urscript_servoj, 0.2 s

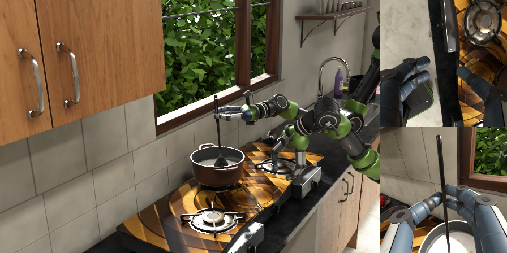R joints -32 24 91 39 -33 58, 721 170 1157, 98 21 -6, 21 -98 0, 0, tips 0 -8 144, 12 8 146, -12 8 146. L joints 35 4 135 39 -99 130, 463 400 1051, 27 13 -95, 84 -51 17, 41, tips 0 30 146, 12 -28 147, -12 -28 146. Torso joints 648. Base. Camera 392 1698 1638, 26 -91 -32, -96 -26 -4
servoj([-0.5602, 0.4170, 1.5855, 0.6721, -0.5841, 1.0047]) # right
rq_move(255) # right
set_thumb([0.000, -0.008, 0.144]) # right
set_index([0.012, 0.008, 0.146]) # right
set_middle([-0.012, 0.008, 0.146]) # right
servoj([0.6169, 0.0719, 2.3587, 0.6768, -1.7227, 2.2646]) # left
rq_move(173) # left
set_thumb([0.000, 0.030, 0.146]) # left
set_index([0.012, -0.028, 0.147]) # left
set_middle([-0.012, -0.028, 0.146]) # left
set_torso([0.648])
set_base([0.000, 0.000, 0.0000])

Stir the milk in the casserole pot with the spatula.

servoj([-0.5428, 0.3407, 1.7014, 0.6630, -0.6251, 1.0257]) # right
set_thumb([0.000, 0.014, 0.133]) # right
set_index([0.012, -0.014, 0.134]) # right
set_middle([-0.012, -0.015, 0.133]) # right
servoj([0.6146, 0.0720, 2.3596, 0.6743, -1.7232, 2.2655]) # left
set_thumb([0.000, 0.029, 0.146]) # left
set_index([0.012, -0.029, 0.147]) # left
set_base([0.000, 0.000, 0.0002])
